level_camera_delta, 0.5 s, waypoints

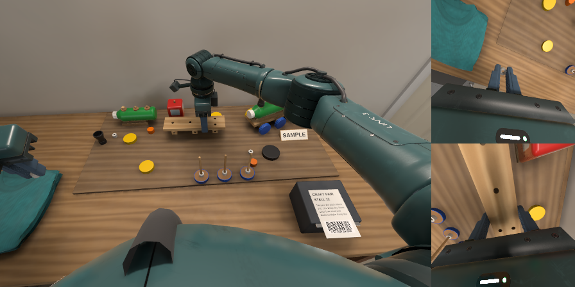R -38 463 505, 1 100 2, -4 -2 100, 59. L -369 335 220, -5 98 21, 97 -1 24, 13. Base. Head -14 49. Camera 529, 0 75 66, 100 0 0

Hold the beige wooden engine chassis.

R499374432500501501490 L500500500500500500487 B500500500
